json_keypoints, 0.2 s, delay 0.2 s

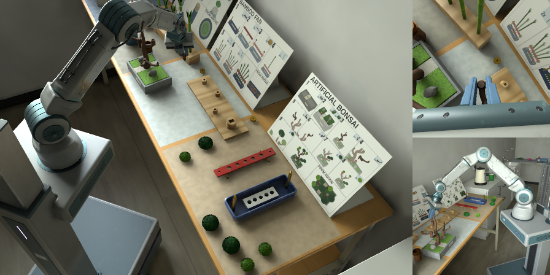R 682 -191 158, 41 2 -91, 29 -95 11, 15. Base. Camera -539 -732 1214, 60 21 -77, 34 -94 1
{"arm": {"points": [633.6, -192.8, 267.9, 677.4, -174.1, 156.4, 687.5, -207.7, 160.3]}, "base": [0.0, 0.0, 0.000]}

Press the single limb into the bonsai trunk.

{"arm": {"points": [644.1, -163.6, 310.6, 673.9, -124.2, 200.8, 687.5, -139.5, 200.9]}, "base": [0.1, 0.0, 0.000]}
